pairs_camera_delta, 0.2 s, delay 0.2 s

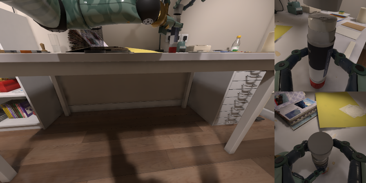R 155 -312 341, -55 10 83, 80 -25 55, 28, tips 0 -19 96, 0 20 96. L 151 -245 366, 71 -13 69, 70 28 -66, 25, tips 0 18 96, 0 -18 96. Head 39 23. Camera 753, 0 -92 -39

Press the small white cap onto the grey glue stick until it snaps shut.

R: position x=-1 y=+1 z=-2 rotation rx=-4.7 ry=+1.4 rz=-3.3 grip=-15 thumb thumb_x=+0 thumb_y=+19 thumb_z=-7 index index_x=+0 index_y=-27 index_z=-13 | L: position x=+0 y=+0 z=+0 grip=-15 thumb thumb_x=+0 thumb_y=-16 thumb_z=-6 index index_x=+0 index_y=+23 index_z=-10
